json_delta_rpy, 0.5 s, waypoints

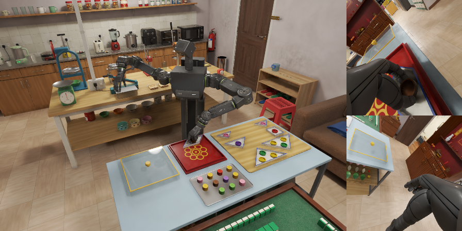R 359 -440 333, 0 0 -100, 100 0 0, 81, tips 13 -10 103, 18 89 104, 3 90 105, -11 90 102, -24 88 86. L 475 117 27, 2 0 -100, -71 71 -1, 34, tips 12 -15 104, 19 -62 105, 5 -62 105, -8 -34 48, -17 -32 46. Base. Camera 1651 340 934, -83 -25 -50, -27 96 -4

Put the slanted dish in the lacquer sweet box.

{"right": {"position": {"x": -0.2, "y": 0.1, "z": 0.1}, "rotation": {"roll": 0.0, "pitch": -0.1, "yaw": 0.0}}, "left": {"position": {"x": 0.1, "y": -0.2, "z": 7.1}, "grip": 0.51, "thumb": {"thumb_x": -0.4, "thumb_y": 4.1, "thumb_z": 0.1}, "index": {"index_x": 0.2, "index_y": -3.1, "index_z": -0.1}, "middle": {"middle_x": 0.0, "middle_y": -3.1, "middle_z": 0.3}, "ring": {"ring_x": -0.1, "ring_y": -0.1, "ring_z": -0.5}, "little": {"little_x": 0.4, "little_y": 0.0, "little_z": 0.3}}, "base": {"forward": 0.0, "left": -0.1, "turn_left": 0.0}}
